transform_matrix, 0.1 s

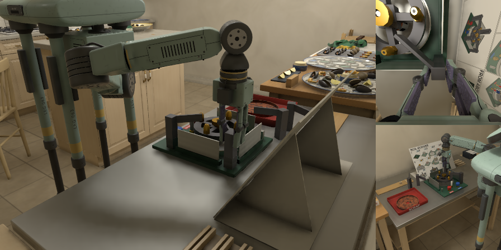R 750 -52 111, 0 0 -100, 100 5 0, 33. Base. Camera 1114 -643 445, -60 70 -40, 76 64 -2
matrix: -0.053 0.999 0.003 0.750 0.999 0.053 0.000 -0.052 0.000 0.003 -1.000 0.111; gripper: 0.033
base: 0.000 0.000 0.000

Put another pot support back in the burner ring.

matrix: -0.053 0.999 0.002 0.750 0.999 0.053 0.002 -0.052 0.002 0.002 -1.000 0.111; gripper: 0.038
